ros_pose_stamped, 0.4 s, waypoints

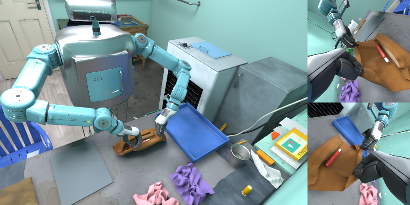R 498 -15 121, 23 2 -97, 20 98 6, 0, tips 16 47 121, 22 55 125, 4 56 124. L 497 154 121, 23 -2 -97, -20 98 -6, 0, tips 15 -48 121, 19 -54 125, 4 -57 124. Base. Camera 945 -253 814, -62 46 -64, 53 84 9
right_pose: {position: {x: 0.4977, y: -0.0148, z: 0.1210}, orientation: {x: 0.104, y: 0.988, z: 0.021, w: 0.114}}
right_gripper: {position: 0.0000}
right_thumb: {thumb_x: 0.0155, thumb_y: 0.0470, thumb_z: 0.1206}
right_index: {index_x: 0.0219, index_y: 0.0545, index_z: 0.1249}
right_middle: {middle_x: 0.0041, middle_y: 0.0558, middle_z: 0.1244}
left_pose: {position: {x: 0.4968, y: 0.1542, z: 0.1206}, orientation: {x: -0.103, y: 0.988, z: -0.020, w: 0.116}}
left_gripper: {position: 0.0000}
left_thumb: {thumb_x: 0.0146, thumb_y: -0.0476, thumb_z: 0.1207}
left_index: {index_x: 0.0194, index_y: -0.0543, index_z: 0.1246}
left_middle: {middle_x: 0.0038, middle_y: -0.0573, middle_z: 0.1244}
base: {forward: 0.0000, left: 0.0000, turn_left: 0.000}

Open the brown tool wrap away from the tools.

right_pose: {position: {x: 0.5467, y: -0.0151, z: 0.0787}, orientation: {x: 0.122, y: 0.980, z: 0.026, w: 0.156}}
right_thumb: {thumb_x: 0.0178, thumb_y: 0.0619, thumb_z: 0.1135}
right_index: {index_x: 0.0201, index_y: 0.0399, index_z: 0.1186}
right_middle: {middle_x: 0.0046, middle_y: 0.0488, middle_z: 0.1211}
left_pose: {position: {x: 0.5465, y: 0.1545, z: 0.0781}, orientation: {x: -0.116, y: 0.981, z: -0.030, w: 0.155}}
left_thumb: {thumb_x: 0.0179, thumb_y: -0.0626, thumb_z: 0.1135}
left_index: {index_x: 0.0195, index_y: -0.0400, index_z: 0.1184}
left_middle: {middle_x: 0.0050, middle_y: -0.0504, middle_z: 0.1211}
base: {forward: -0.0002, left: 0.0000, turn_left: 0.000}
